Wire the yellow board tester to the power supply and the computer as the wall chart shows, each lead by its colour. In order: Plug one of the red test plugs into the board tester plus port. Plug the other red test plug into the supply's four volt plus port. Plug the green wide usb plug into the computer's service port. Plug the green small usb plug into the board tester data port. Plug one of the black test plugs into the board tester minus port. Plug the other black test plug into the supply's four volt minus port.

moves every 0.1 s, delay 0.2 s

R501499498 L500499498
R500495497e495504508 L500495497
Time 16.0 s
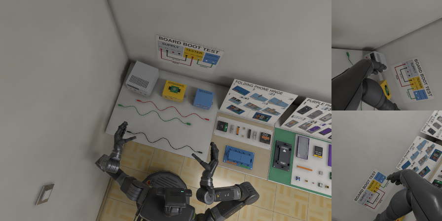C575 R551748263452497587587504549096t515488623i521606624m504606625r487607622l472604602e618788205 L448778292578489561557474422096t515512623i521394624m504394625r487393622l472396602e393848244

R499486495501500500500e486509519 L499487496501500500500e504492503
R498476494e477511527 L499476496e506483504
R498470495501500500500e471508526 L499470496501500499500e507477503
R499471497e472505520 L500470497e506475501
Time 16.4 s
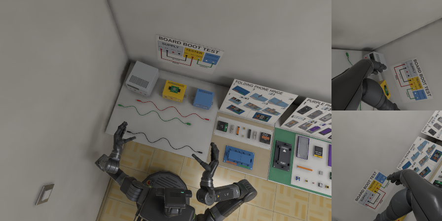C575 R550744262451497587587503549096t515488623i521606624m504606625r487607622l472604602e614790211 L448774292578489561557475422096t515512623i521394624m504394625r487393622l472396602e394845245

R501475499e474503514 L501474498500500500500e506478499
R502477501e475503511 L502476500e507480499
R502478501e471505512 L502477501e509482500
R502482502e467509512 L502481501e512486500
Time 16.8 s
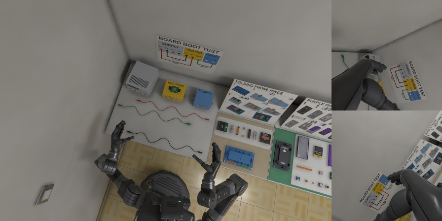C575 R550733261451497587587503549096t515488623i521606624m504606625r487607622l472604602e603791217 L447763291578488561557474422096t515512623i521394624m504394625r487393622l472396602e396835245

R503491503e465516512 L502490502499500501500e516495500
R503498503499501501500e471516510 Le513500501
Re483510507
hold
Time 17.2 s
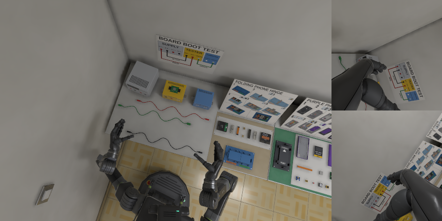C575 R551729263451497587587504549096t515488623i521606624m504606625r487607622l472604602e591796221 L448759292578489561557474422096t515512623i521394624m504394625r487393622l472396602e401832245

hold
hold
hold
R500497498501500499500
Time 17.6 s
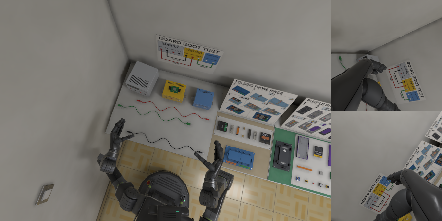C575 R551729263452497588588504548096t515488623i521606624m504606625r487607622l472604602e590797222 L448759292578489561557474422096t515512623i521394624m504394625r487393622l472396602e402832246

R501495498502500497500
R502492498504501495500
R503488497506502492500e504499498
R503484496509503489500e504499498
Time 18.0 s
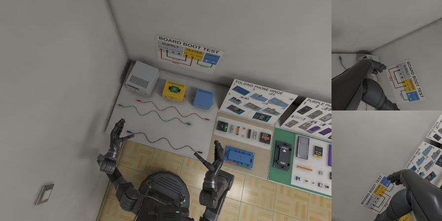C575 R551728263452497588588500548096t515488623i521606624m504606625r487607622l472604602e591796222 L448759292578489561557474422096t515512623i521394624m504394625r487393622l472396602e402832246

R503481495511504485500e506499497
R504478494513506482500e508498496
R505474493514508478500e510497495
R504471490516510475500e511497494
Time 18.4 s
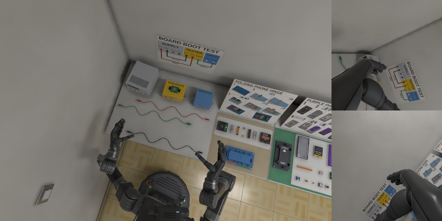C575 R552721262456493590588478542096t515488623i521606624m504606625r487607622l472604602e593796220 L448759292578489561557474422096t515512623i521394624m504394625r487393622l472396602e401832246

R503470487518512472500e512497492
R502469484519515468500e513497491
R501469482520519465500e515497490
R498469478521522462500e515496490 L501499499
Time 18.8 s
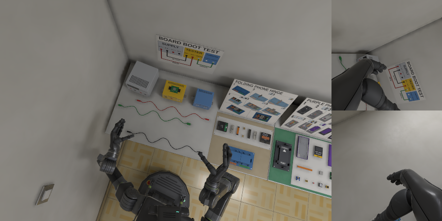C575 R554710258467487594577440519096t515488623i521606624m504606625r487607622l472604602e598794218 L448759292578489561557474422096t515512623i521394624m504394625r487393622l472396602e402832246

R494470475522526460500e515496489
R491472472523530457500e516496488
R486476470525534455500e517496486
R482482470526537454500e518497485
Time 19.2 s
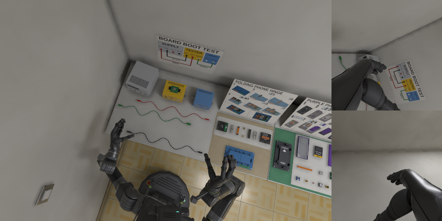C575 R553698250489472595534409477096t515488623i521606624m504606625r487607622l472604602e604792213 L448759292578489561557474422096t515512623i521394624m504394625r487393622l472396602e402832246

R477487470527541453500e518496484
R473494471529544452500e517496483
R468503473532547451500e518496482
R466513478533547451500e517496481
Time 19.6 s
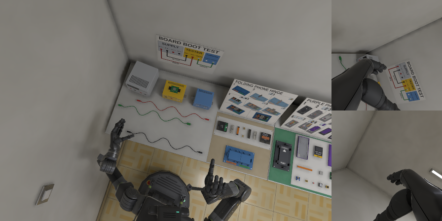C575 R545691238510439579457426448096t515488623i521606624m504606625r487607622l472604602e611790207 L448759292578489561557474422096t515512623i521394624m504394625r487393622l472396602e402832246

R464522484535548450500e518496480
R466528488536546450500e518495478
R471534492536542451500
R477538495535538451500
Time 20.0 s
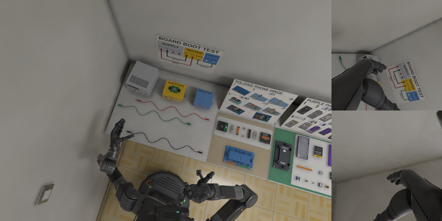C575 R531698230496408538403495477096t515488623i521606624m504606625r487607622l472604602e618789199 L448759292578489561557474422096t515512623i521394624m504394625r487393622l472396602e402832246

R485542500533535452500e517493473
R493546505531532452500e516492472
R500550510529530451500
R509552515526527450500
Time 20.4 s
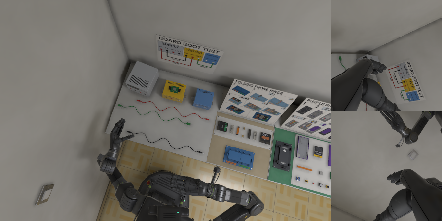C575 R522714229448415509422552535096t515488623i521606624m504606625r487607622l472604602e625786189 L448759292578489561557474422096t515512623i521394624m504394625r487393622l472396602e402832246

R519553518524525450500
R529552518521522451500e511496473
R538552518518521451500e510497473
R545549516514519451500e508494474
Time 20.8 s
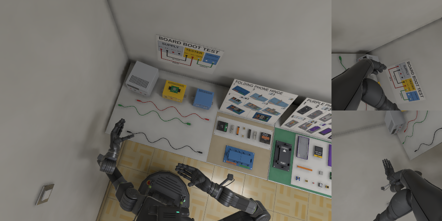C575 R527737236409461512482566573096t515488623i521606624m504606625r487607622l472604602e630784178 L448759292578489561557474422096t515512623i521394624m504394625r487393622l472396602e402832246

R552545513510517453500e507494474
R555540508506515456500e506496476
R558536504503514459500e505497476
R559531499500513461500e504497479
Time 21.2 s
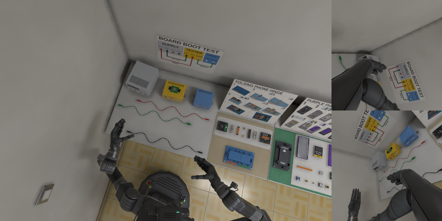C575 R546757242407517532537547580096t515488623i521606624m504606625r487607622l472604602e633783168 L448759292578489561557474422096t515512623i521394624m504394625r487393622l472396602e402832246

R558526495498512464500e503497480
R555522491495511468500e503499483
R551518488494510472500e502498483
R547516486493509476500e501499486
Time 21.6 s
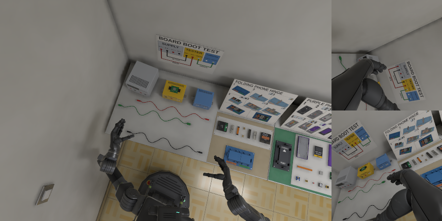C575 R570770242432558545566522571096t515488623i521606624m504606625r487607622l472604602e634782160 L448759292578489561557474422096t515512623i521394624m504394625r487393622l472396602e402832245

R542512485493508479500e501500488 L500499499
R536510485493507482500
R530506486493505485500
R524505487494504488500
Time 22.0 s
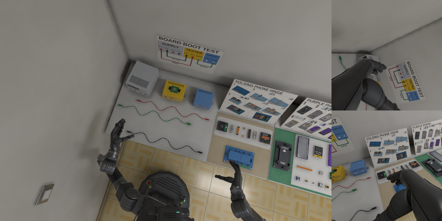C575 R587776237457578545578507562096t515488623i521606624m504606625r487607622l472604602e635782154 L448759292578489561557474422096t515512623i521394624m504394625r487393622l472396602e402832246

R517503490495504491500
R511503492497503494500
R506501496
hold
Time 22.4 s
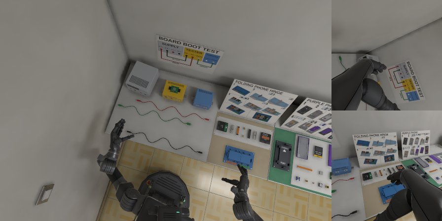C575 R596778233470586541582500558096t515488623i521606624m504606625r487607622l472604602e635782152 L448759292578489561557474422096t515512623i521394624m504394625r487393622l472396602e402832246

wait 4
R500499499
hold
hold
B500500501
R500499499 B501498506
B502496514
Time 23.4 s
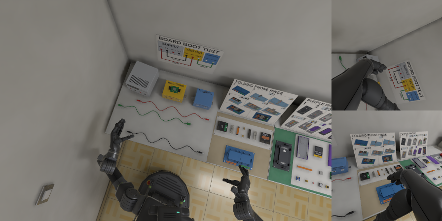C575 R596778232471586541582500558096t515488623i521606624m504606625r487607622l472604602e635782151 L448759292578489561557474422096t515512623i521394624m504394625r487393622l472396602e402832246

B503493524
B504490532
B506487541
B507485548
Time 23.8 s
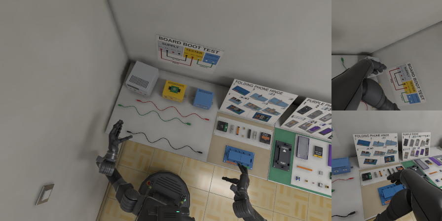C575 R595778237469586540579500561096t515488623i521606624m504606625r487607622l472604602e638782159 L444759290575489565561474425096t515512623i521394624m504394625r487393622l472396602e399832240

B508484555
B510482562
B511480568
B511478574
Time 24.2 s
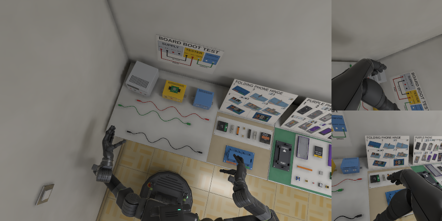C575 R590778250464586535569500572096t515488623i521606624m504606625r487607622l472604602e644782181 L433759281565489575571474434096t515512623i521394624m504394625r487393622l472396602e396832224

B512477578
B513476582
R500499500 B513475585
B513475586
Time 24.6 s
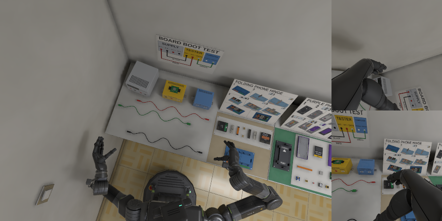C575 R578778268457586526552500585096t515488623i521606624m504606625r487607622l472604602e646782214 L419759265548489587583474451096t515512623i521394624m504394625r487393622l472396602e394832201

B514474588
B514474586
B514474587
B513475585
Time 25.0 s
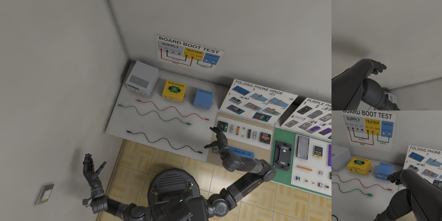C575 R561778286452586515530500595096t515488623i521606624m504606625r487607622l472604602e640782250 L407759244525489596593474473096t515512623i521394624m504394625r487393622l472396602e399832176

B512476582
B512477578
B511479572
B511480569
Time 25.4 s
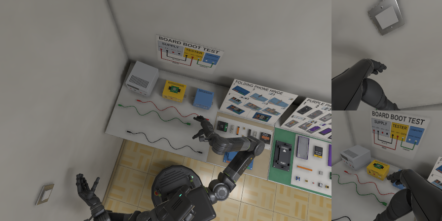C575 R540778299450586503506500600096t515488623i521606624m504606625r487607622l472604602e626782282 L401759221501489599597474496096t515512623i521394624m504394625r487393622l472396602e409832153

B509482562
B509483556
B507485549
B506488541
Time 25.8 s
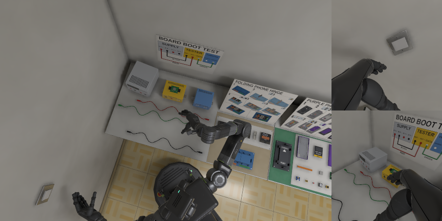C575 R522778306450586493487500599096t515488623i521606624m504606625r487607622l472604602e610782304 L400759203482489598596474515096t515512623i521394624m504394625r487393622l472396602e420832138

B504491532
B503493524
B502495515
B501498506
